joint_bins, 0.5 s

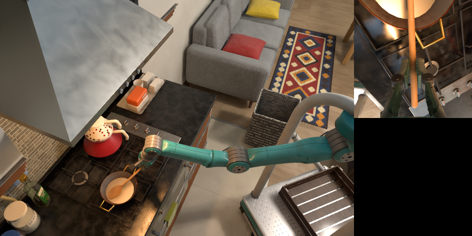R joints 21 68 44 -7 -95 131, 1114 -339 118, 24 -21 -95, 41 -86 30, 11. Camera 1198 356 1267, -24 -61 -75, -94 35 1

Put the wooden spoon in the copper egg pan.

128 128 128 128 128 128 80
